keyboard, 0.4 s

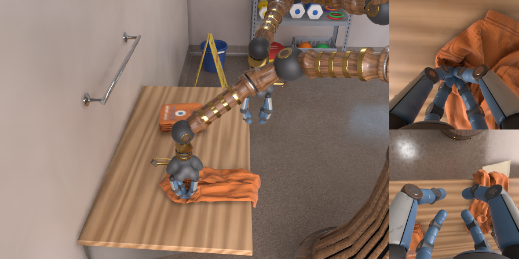R 219 884 1340, -1 99 -14, -76 -10 -64, 50, tips 0 -35 179, 35 0 179, 0 35 179, -35 0 179. L -64 1057 1091, 0 100 0, -65 0 76, 0, tips 0 12 178, 11 0 180, 0 -8 180, -12 -2 179. Base. Camera 1080, -2 57 82, 100 3 0

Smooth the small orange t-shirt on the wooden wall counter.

L> r9 w3
